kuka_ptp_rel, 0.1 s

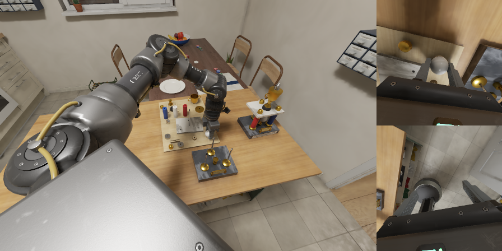R joints 127 40 -128 101 -72 25 145, 527 -352 265, 0 0 -100, 0 -100 0, 110. L joints 95 31 -124 89 -59 5 -70, 553 286 36, 0 0 -100, -62 -79 1, 41. Torso joints 763. Base. Head 41 48. Camera 110 51 637, 51 44 -74, 65 -76 0

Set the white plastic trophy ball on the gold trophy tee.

R: PTP_REL {A1 0.01, A2 0.04, A3 0.00, A4 0.06, A5 0.00, A6 -0.03, A7 0.02}
L: PTP_REL {A1 0.99, A2 0.28, A3 0.29, A4 0.87, A5 -0.76, A6 0.37, A7 0.41}
L: GRIP(34.5)
